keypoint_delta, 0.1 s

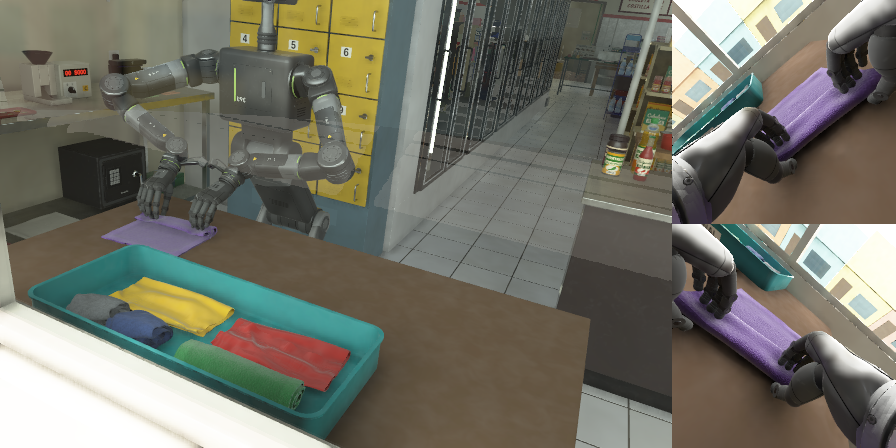R -483 640 1530, -3 96 -28, -25 -28 -93, 30, tips 15 24 125, 21 69 126, 4 69 126, -12 69 122, -28 72 109. L -344 640 1476, -18 96 -22, 50 28 82, 29, tips 15 -25 124, 21 -69 125, 4 -69 125, -13 -69 122, -28 -71 109. Base. Camera 1463, 3 38 92, 100 -9 0

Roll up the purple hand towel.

R499500498498497489504503511t500505499i500494499m500493499r500495500l500495500 L499500498496497493505502507t500495500i500504500m500505500r500505500l500505500 B500500500
